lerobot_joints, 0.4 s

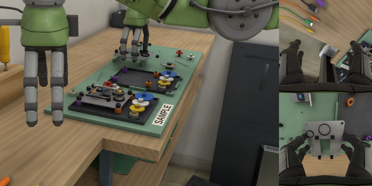R joints -6 -8 59 59 124 142 36, 512 -154 65, 0 -1 -100, -7 100 -1, 92, tips 18 -56 147, 18 53 147, -18 53 147, -18 -55 147. L joints 30 -19 88 46 116 153 -154, 434 403 143, 0 0 -100, 51 -86 0, 126, tips 18 74 147, 18 -74 147, -18 -74 147, -18 74 147. Torso joints 742. Base. Camera 121 814 374, 32 -86 -40, -92 -38 6
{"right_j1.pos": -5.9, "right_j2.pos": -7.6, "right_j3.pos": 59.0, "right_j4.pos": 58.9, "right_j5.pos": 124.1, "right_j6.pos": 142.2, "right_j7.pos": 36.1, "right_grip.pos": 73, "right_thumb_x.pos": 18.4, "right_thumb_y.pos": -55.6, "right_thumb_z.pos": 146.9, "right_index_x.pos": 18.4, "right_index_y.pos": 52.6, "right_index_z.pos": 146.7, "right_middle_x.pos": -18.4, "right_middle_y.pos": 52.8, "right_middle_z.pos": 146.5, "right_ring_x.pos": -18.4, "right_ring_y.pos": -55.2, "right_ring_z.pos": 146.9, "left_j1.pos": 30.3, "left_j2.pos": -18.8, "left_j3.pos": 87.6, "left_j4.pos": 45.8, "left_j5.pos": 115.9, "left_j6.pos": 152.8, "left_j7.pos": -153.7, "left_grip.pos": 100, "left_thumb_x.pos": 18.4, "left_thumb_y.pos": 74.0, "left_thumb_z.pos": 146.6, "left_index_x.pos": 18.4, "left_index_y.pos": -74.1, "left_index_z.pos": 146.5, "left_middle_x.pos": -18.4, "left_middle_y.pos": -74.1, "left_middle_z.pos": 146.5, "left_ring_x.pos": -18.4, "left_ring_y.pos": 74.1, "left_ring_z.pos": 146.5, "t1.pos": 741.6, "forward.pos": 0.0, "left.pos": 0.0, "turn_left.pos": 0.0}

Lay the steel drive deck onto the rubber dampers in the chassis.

{"right_j1.pos": -17.7, "right_j2.pos": -12.7, "right_j3.pos": 59.5, "right_j4.pos": 65.0, "right_j5.pos": 121.5, "right_j6.pos": 145.8, "right_j7.pos": 45.1, "right_grip.pos": 61, "right_thumb_x.pos": 18.4, "right_thumb_y.pos": -51.7, "right_thumb_z.pos": 147.8, "right_index_x.pos": 18.4, "right_index_y.pos": 45.2, "right_index_z.pos": 147.5, "right_middle_x.pos": -18.4, "right_middle_y.pos": 45.3, "right_middle_z.pos": 147.5, "right_ring_x.pos": -18.4, "right_ring_y.pos": -46.6, "right_ring_z.pos": 147.7, "left_j1.pos": 30.3, "left_j2.pos": -18.7, "left_j3.pos": 87.5, "left_j4.pos": 45.8, "left_j5.pos": 116.0, "left_j6.pos": 152.8, "left_j7.pos": -153.6, "left_grip.pos": 100, "left_thumb_x.pos": 18.4, "left_thumb_y.pos": 74.0, "left_thumb_z.pos": 146.6, "left_index_x.pos": 18.4, "left_index_y.pos": -74.1, "left_index_z.pos": 146.5, "left_middle_x.pos": -18.4, "left_middle_y.pos": -74.1, "left_middle_z.pos": 146.5, "left_ring_x.pos": -18.4, "left_ring_y.pos": 74.1, "left_ring_z.pos": 146.5, "t1.pos": 741.7, "forward.pos": 0.0, "left.pos": 0.1, "turn_left.pos": 0.0}
